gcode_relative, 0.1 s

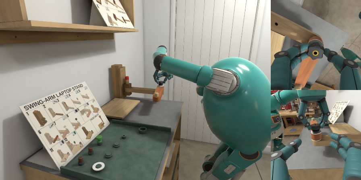R 489 -228 180, -12 98 -17, 99 12 0, 70, tips 0 -44 145, 12 42 147, -12 43 147. L 474 -115 180, 2 1 -100, -86 -50 -2, 33, tips 0 26 145, 12 -24 146, -12 -24 146. Base. Camera 39 1124 510, 45 -85 -29, -89 -46 -3

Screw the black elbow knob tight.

T1 G91 G1 X0.0 Y0.0 Z0.0 A0.0 B0.0 C0.0 S70.1
T2 G91 G1 X0.0 Y0.0 Z0.0 A0.3 B0.0 C-12.4 S18.8
T2 M100 (thumb) 0.0 -1.9 -0.2
